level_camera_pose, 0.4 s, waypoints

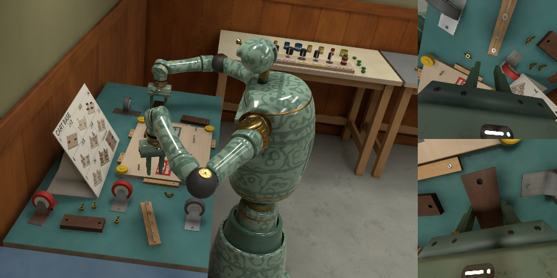R -137 1027 2019, -1 100 1, -100 -1 2, 55. L -86 915 1305, 1 100 0, -95 1 -30, 31. Base. Camera 1073, 6 50 86, 99 -12 0
R466757755499600501400499502055 L478729576501600500405501470031 B500500500

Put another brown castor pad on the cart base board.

R489748729500600500400500504045 L479729576
